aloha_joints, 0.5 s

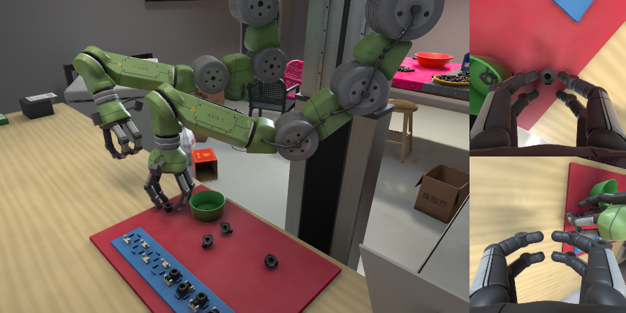R joints 27 -14 85 35 137 158 2, 462 -287 109, -2 43 -90, -2 90 44, 10, tips 18 -13 131, 18 13 131, -18 13 131, -18 -13 131. L joints -46 21 14 76 48 -141 -138, 439 -139 27, 9 6 -99, 56 -83 0, 31, tips 18 23 146, 18 -23 146, -18 -23 146, -18 23 147. Torso joints 691. Base. Camera 808 474 508, -62 -64 -45, -72 70 0
[-0.807, 0.362, 0.250, 1.321, 0.839, -2.455, -2.400, 0.24, 0.018, 0.023, 0.146, 0.018, -0.023, 0.146, -0.018, -0.023, 0.146, -0.018, 0.023, 0.147, 0.473, -0.248, 1.477, 0.606, 2.383, 2.749, 0.038, 0.08, 0.018, -0.013, 0.131, 0.018, 0.013, 0.131, -0.018, 0.013, 0.131, -0.018, -0.013, 0.131, 0.691, 0.000, 0.000, 0.000]

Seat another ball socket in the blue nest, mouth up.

[-0.808, 0.359, 0.252, 1.322, 0.840, -2.458, -2.393, 0.10, 0.018, 0.016, 0.146, 0.018, -0.015, 0.147, -0.018, -0.016, 0.146, -0.018, 0.016, 0.147, 0.474, -0.251, 1.476, 0.612, 2.384, 2.751, 0.045, 0.13, 0.018, -0.017, 0.131, 0.018, 0.016, 0.131, -0.018, 0.017, 0.131, -0.018, -0.017, 0.131, 0.691, 0.000, 0.000, 0.000]
